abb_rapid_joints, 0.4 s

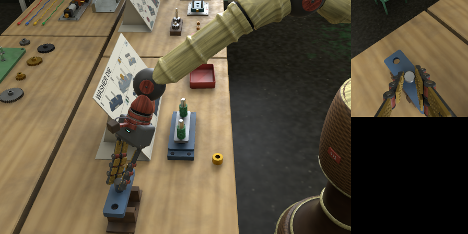R joints 6 55 5 63 31 35 122, 928 -13 139, 45 25 -86, 49 -87 0, 24. Torso joints 256. Camera 955 633 874, -22 -74 -64, -95 31 -3
MoveAbsJ [6.2,54.9,4.8,62.8,31.1,35.1,122.1], vmax, fine, tool0;
g_MoveTo 24.2;
Set_torso [255.7];

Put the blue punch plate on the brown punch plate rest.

MoveAbsJ [6.3,56.8,5.8,61.9,32.7,33.5,120.1], vmax, fine, tool0;
g_MoveTo 46.4;
